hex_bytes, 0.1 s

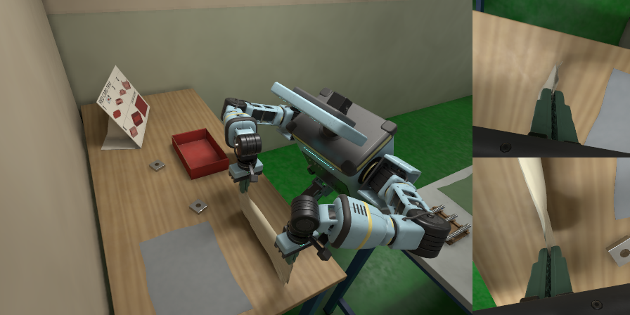R 75 746 733, 0 100 0, -89 1 -45, 3. L 208 747 454, 2 100 0, -89 2 -45, 3. Base. Camera 1688, 4 63 77, 100 -6 0

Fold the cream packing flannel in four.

80A8467C8800800800F4F8008457C2800800800F8E800800800
